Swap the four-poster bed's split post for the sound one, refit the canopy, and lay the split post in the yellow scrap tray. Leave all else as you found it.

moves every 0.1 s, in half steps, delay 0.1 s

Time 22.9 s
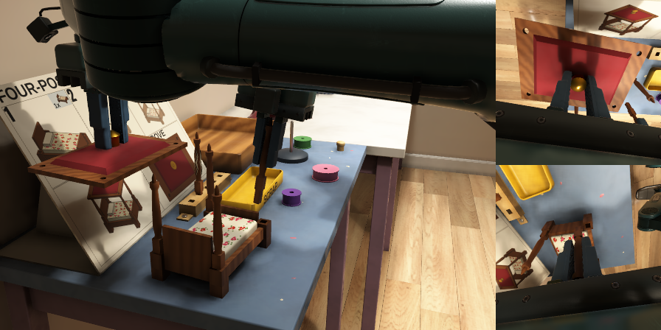C519 R507560427484599494589512457012e572512479 L455542401500600500548500588021e482500332

R508518483498502500500
hold
R500502500
hold
hold
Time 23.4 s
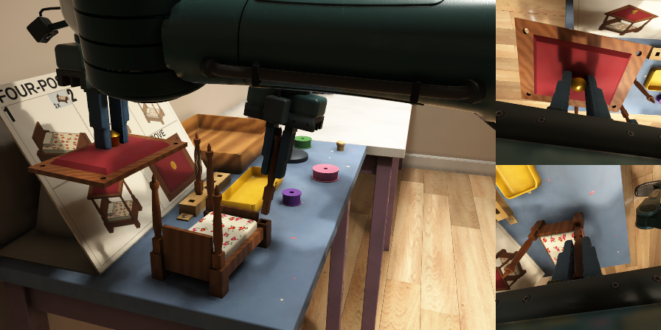C519 R509563424484598494589512456012e572514479 L455542401500600500548500588021e482500332

R498504500
R494506501502498500500
R492510500
R494510501
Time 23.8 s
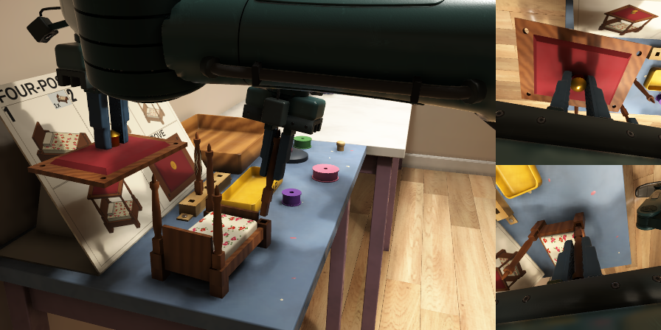C519 R508564424484598494589512457012e572515479 L455542401500600500548500588021e482500331

R498512500
R500510500
R500510498
R500508500
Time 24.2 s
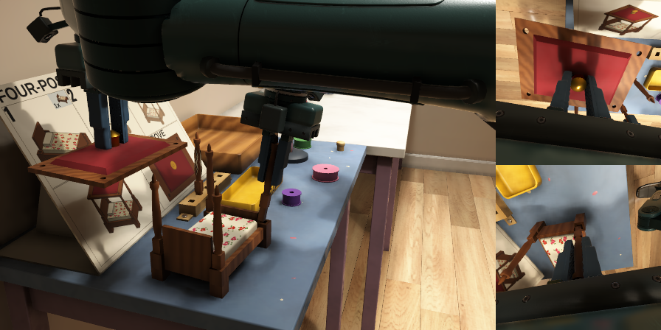C519 R507566424484598494589512457012e571516478 L455542401500600500548500588021e482500331

R500506500
R500500500
hold
hold
hold
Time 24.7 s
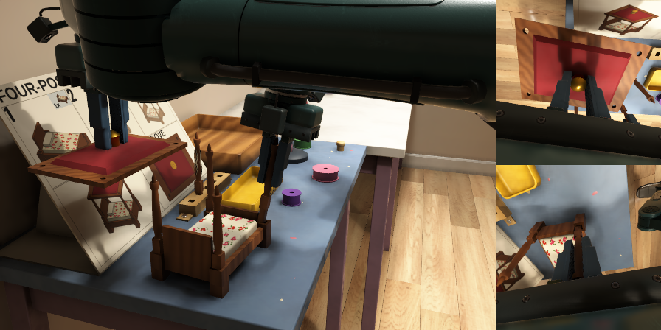C519 R507566424484598494589512457012e571516478 L455542401500600500548500588021e482500331

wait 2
R502500500500500498500
R506500501
R505500503
R505500503
R500502500501500494500
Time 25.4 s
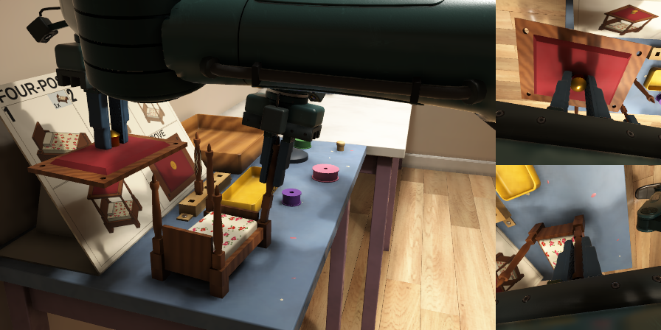C519 R508566424484599494589512457012e572516478 L455542401500600500548500588021e482500331

R496502499505500489500
R491506496505500485500
R491508496505500485500
R491508496505500485500
